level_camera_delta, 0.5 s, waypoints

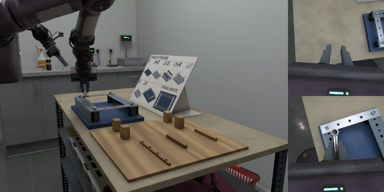R -281 195 1096, -14 82 55, 97 0 24, 12. L -455 94 1370, 55 82 15, 27 0 -96, 24. Base. Camera 309, 0 20 98, 100 1 0

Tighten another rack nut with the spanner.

R494510539501460500488 L500500501 B500500500
